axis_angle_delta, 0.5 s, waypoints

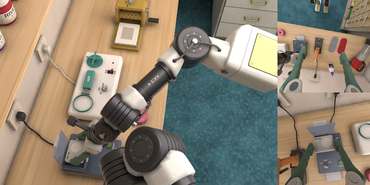R 783 -89 131, 50 0 -86, 1 -100 0, 78. L 576 135 372, 0 0 -100, 0 100 0, 124. Camera 525 336 1222, 7 -53 -85, -99 -15 1

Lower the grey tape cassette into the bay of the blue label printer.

right position: 0.7 0.0 -1.8; rotation: 0.09 0.82 -0.56 0.9; gripper: 6.0
left position: 0.0 0.0 0.0
